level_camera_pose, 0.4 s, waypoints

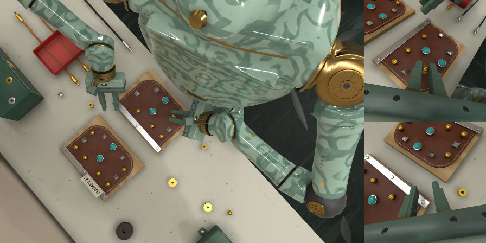R -234 1059 158, -2 77 -64, -100 -2 0, 27. L -29 1042 124, -73 64 22, 30 1 95, 14. Base. Camera 1125, -1 99 10, 100 1 0
R441765290498577436400498500027 L493760281427564522530501595014 B500500500

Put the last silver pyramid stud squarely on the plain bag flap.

R422765297479575438405498530030 L476763299437564543556501583000
